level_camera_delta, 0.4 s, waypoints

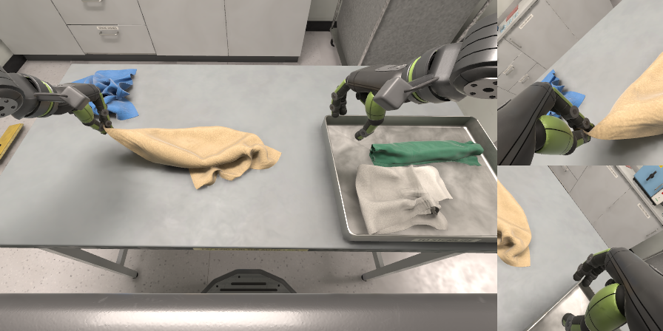R 188 336 306, 0 100 2, -41 -2 91, 46, tips 15 16 125, 24 77 125, 6 77 125, -10 40 66, -22 39 59. L -318 405 354, 0 100 1, -10 1 -99, 0, tips 14 -41 125, 25 -46 124, 8 -50 125, -10 -43 56, -22 -41 51. Base. Head 0 58. Camera 1328, 0 85 53, 100 0 0

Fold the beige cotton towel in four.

R500500500500500500501t500500500i500500500m500501500r500500500l500500499 L464541499500500500500t505469486i493512495m497514492r500500500l500500500 B500500500
